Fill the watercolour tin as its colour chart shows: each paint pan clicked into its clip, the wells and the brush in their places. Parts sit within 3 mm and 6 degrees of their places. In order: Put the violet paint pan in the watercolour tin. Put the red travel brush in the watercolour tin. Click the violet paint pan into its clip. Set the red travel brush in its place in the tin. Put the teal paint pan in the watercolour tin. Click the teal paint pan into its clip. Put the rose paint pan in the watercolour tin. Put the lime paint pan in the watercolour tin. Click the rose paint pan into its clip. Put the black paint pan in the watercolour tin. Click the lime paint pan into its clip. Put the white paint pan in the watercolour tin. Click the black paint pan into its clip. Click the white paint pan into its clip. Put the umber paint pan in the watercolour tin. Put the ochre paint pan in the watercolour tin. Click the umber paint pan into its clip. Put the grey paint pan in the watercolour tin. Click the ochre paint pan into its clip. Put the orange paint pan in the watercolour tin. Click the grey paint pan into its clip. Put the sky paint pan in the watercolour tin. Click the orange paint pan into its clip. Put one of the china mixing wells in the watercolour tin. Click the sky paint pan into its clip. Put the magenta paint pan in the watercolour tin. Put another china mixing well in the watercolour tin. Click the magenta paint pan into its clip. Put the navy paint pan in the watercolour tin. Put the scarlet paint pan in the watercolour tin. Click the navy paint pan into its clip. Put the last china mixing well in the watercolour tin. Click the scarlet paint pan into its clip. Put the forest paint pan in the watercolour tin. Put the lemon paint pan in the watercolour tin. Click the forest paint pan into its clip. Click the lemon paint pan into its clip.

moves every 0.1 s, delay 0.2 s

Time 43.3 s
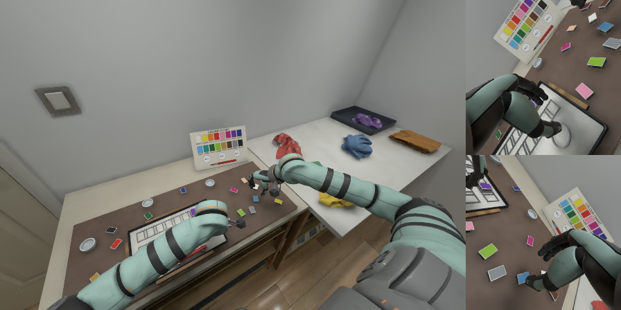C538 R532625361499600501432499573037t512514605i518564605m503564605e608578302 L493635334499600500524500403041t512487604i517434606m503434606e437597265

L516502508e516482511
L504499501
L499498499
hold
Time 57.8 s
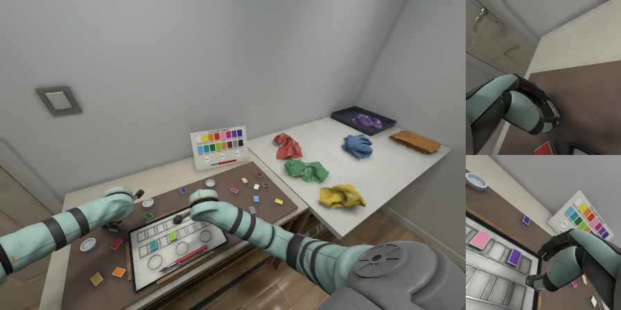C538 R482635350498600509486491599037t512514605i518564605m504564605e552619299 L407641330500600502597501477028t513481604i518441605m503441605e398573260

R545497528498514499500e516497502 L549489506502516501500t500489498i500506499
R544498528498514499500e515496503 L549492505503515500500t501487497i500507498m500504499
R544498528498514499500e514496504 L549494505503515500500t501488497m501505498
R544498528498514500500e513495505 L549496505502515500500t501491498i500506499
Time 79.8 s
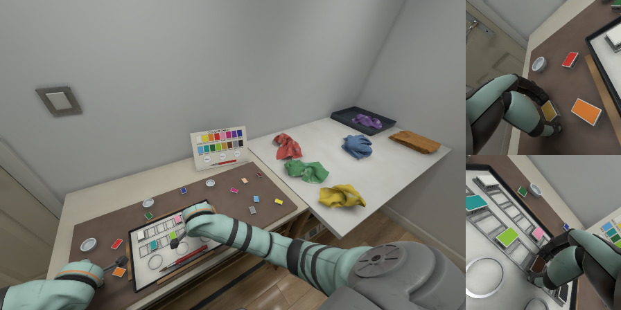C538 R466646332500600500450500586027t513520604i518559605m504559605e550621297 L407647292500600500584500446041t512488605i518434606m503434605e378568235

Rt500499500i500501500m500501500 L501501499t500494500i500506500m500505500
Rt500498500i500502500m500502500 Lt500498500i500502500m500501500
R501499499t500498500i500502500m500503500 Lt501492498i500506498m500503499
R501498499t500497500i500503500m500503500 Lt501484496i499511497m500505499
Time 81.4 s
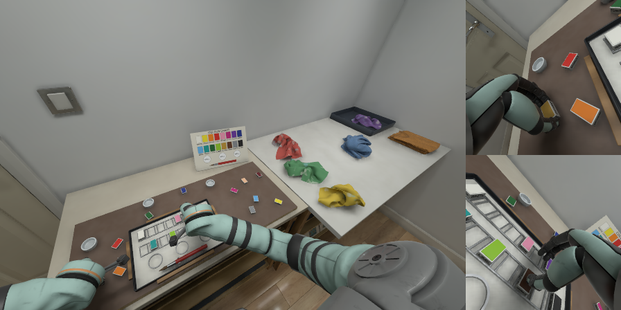C538 R464641337494599511451487586037t512514604i518564605m504564605e550619300 L410643294500600500583501444028t513481604i518441605m503440605e378567237

R539483507498505499500t501500500 L540481523504510500500t500492499i499505499
R547488510497506499500t500501500 L543486526504511500500t500491498i499506498m500502499
R551492512497506498500 L543492527504511499500
R551495513497506498500e536494496 L543496528504511499500t501492498i500506499e524505528
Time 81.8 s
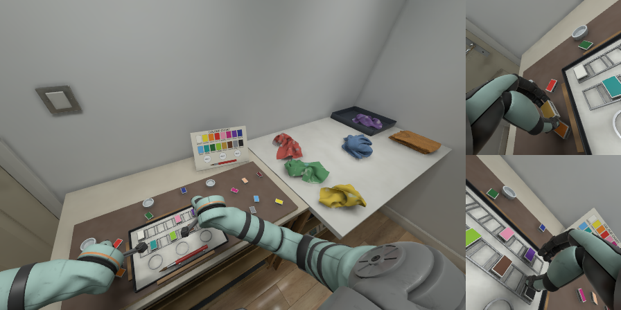C538 R479636340495599509457490590037t513514605i518564605m504564605e559619299 L424637304500600505575503434027t512481604i517441605m503440605e384567248

R551497513497507498500e538491496 L542498528504511499500t501490498i500507499m500503499
R552498513497507498500e537490495 L542500528504511499500t502487497i500509498m500504499
R551498512497506498500 L542502527504511498500
R551499512497506498500 L541506526504511498500
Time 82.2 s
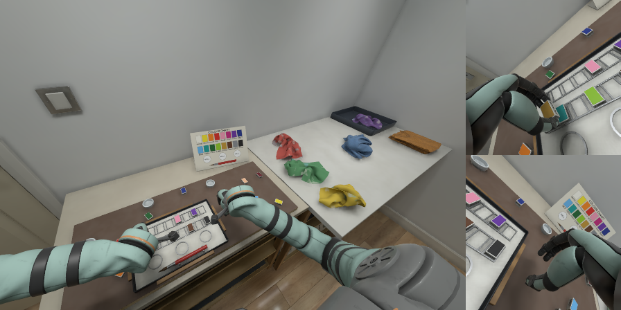C538 R501635346498600505466495594037t512515605i518564605m504564605e576616296 L443637317502600509563506423027t512480604i518442605m503440605e396570259

R547500511497506499500 L534510522504510498500t501488497i500508498
R541502509498506499500 L524513516503508498500e519509509
R528503506499504499500 L513511508502505499500t501489498m500503499
R512501502499502499500 L504505502
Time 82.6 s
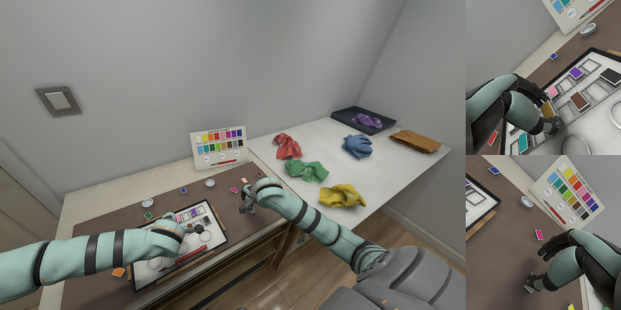C538 R522635351499600500474499597037t512515605i518564605m504564605e590610291 L458641327506599513551508414027t512480604i518442605m503441605e406575266

hold
Lt501490498i499507498
hold
L500498499t501491498i500506499m501502499
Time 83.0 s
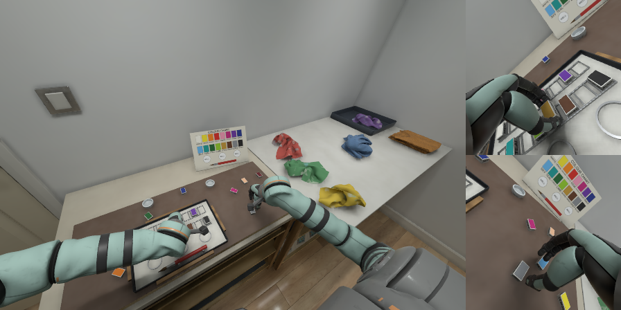C538 R525636352500600499476501597037t512515605i518564605m504564605e592609290 L459643328507599514550509414027t512481604i518442605m503441605e408576266

hold
Lt501490498
R499498498
hold
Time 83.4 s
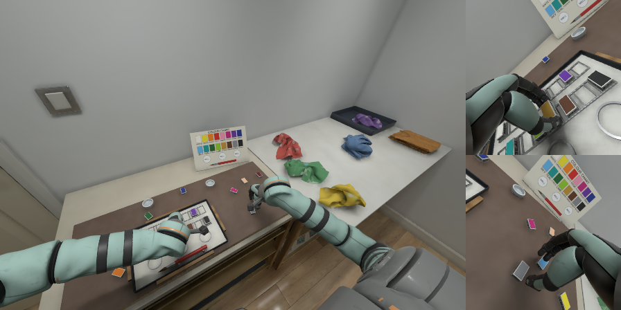C538 R525636352500600499476501597037t512515605i518564605m504564605e592609290 L459643328507599514550509414027t512480604i518441605m504440605e408576266

hold
hold
R498506499t500498500i500503500m500502500 L499503498501498498500
R497513498501500500500 L498508497501497497500
R497514498m500502500 L498506496501498498500
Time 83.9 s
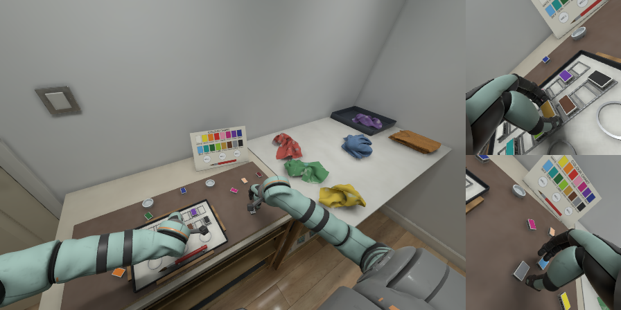C538 R525637352500600499476501597037t512514605i518564605m504564605e592610290 L459644328508599514551509414027t512480604i518441605m504440605e407576266

R498513498 L498501495500499500500
R499512498 L499500496495500502500
R499510499 L501500499491500504500
R500507499 L501500501491500505500
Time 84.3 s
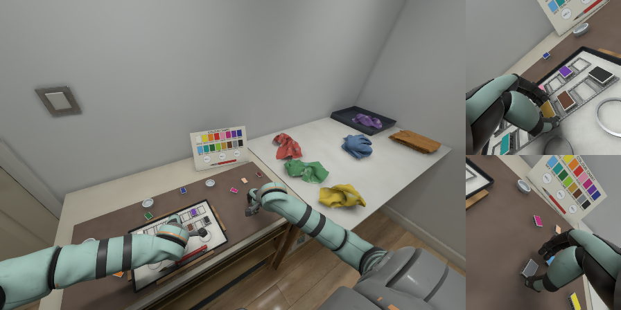C538 R524643352500600500476500597041t512513605i518566605m503566605e591612288 L459646327508599514553507415027t513480604i518441606m504440605e408578265

R500505498 L501500501493500504500t501492498i499508498m499504499
L501499499496500502500
hold
Lt501490498i500509498
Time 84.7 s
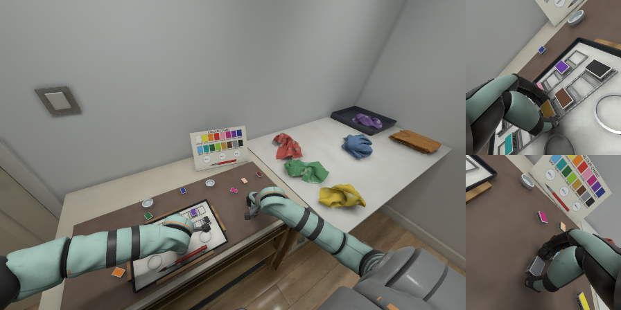C538 R524647351500600500476500597041t512513605i518567605m503566605e591612287 L459646327502600501553500415027t513480604i518441605m503440604e411576268

L500499498t501489497i500510497m500505499
R500498499 Lt501488497
Le499519492
L501499499t501487497i499510498e500539481
